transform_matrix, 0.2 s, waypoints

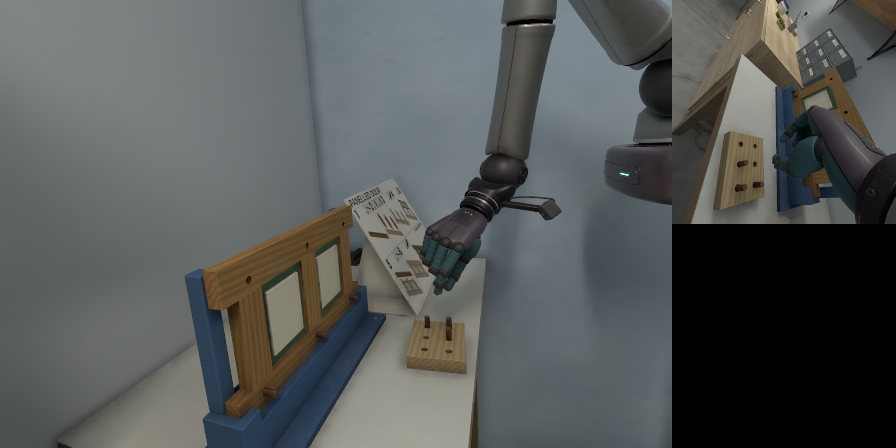R 438 231 130, 34 7 -94, 34 92 19, 11, tips 15 29 124, 15 65 125, 6 43 74, -10 40 67, -22 39 60. Base. Camera 367 836 377, 39 -90 -21, -92 -38 -9
matrix: -0.879 0.338 0.335 0.438 0.382 0.921 0.073 0.231 -0.284 0.193 -0.939 0.130; gripper: 0.011; thumb: 0.015 0.029 0.124; index: 0.015 0.065 0.125; middle: 0.006 0.043 0.074; ring: -0.010 0.040 0.067; little: -0.022 0.039 0.060
base: 0.000 0.000 0.000

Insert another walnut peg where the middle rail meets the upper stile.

matrix: -0.904 0.160 0.398 0.430 0.185 0.982 0.026 0.226 -0.386 0.097 -0.917 0.117; thumb: 0.015 0.028 0.125; middle: 0.006 0.043 0.075; little: -0.021 0.039 0.060
